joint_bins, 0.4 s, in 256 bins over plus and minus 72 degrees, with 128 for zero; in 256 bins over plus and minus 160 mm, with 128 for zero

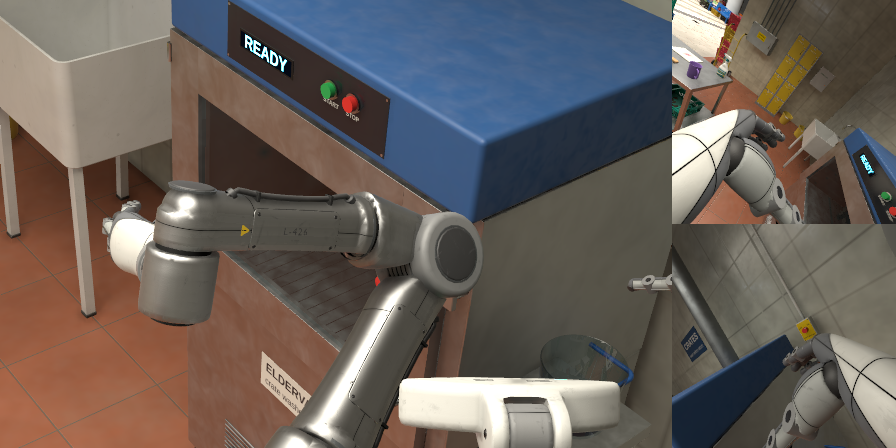R joints 43 72 0 134 -139 72 -64, 589 -238 1330, 73 63 -28, 69 -66 30, 104, tips 9 -10 133, 25 112 135, 7 113 135, -11 113 131. L joints 118 -1 63 134 -71 -109 5, 436 396 1402, 89 -27 -37, -24 -96 11, 104, tips 9 10 133, 25 -112 135, 6 -113 135, -11 -113 131. Torso joints 736. Camera -678 141 2185, 83 4 -56, 10 -99 7

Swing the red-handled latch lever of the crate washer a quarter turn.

129 128 128 128 128 128 128 255 128 128 128 128 128 128 128 128 128 128 128 128 120 127 124 122 129 130 140 233 129 122 129 128 134 129 128 134 128 128 134 128 127
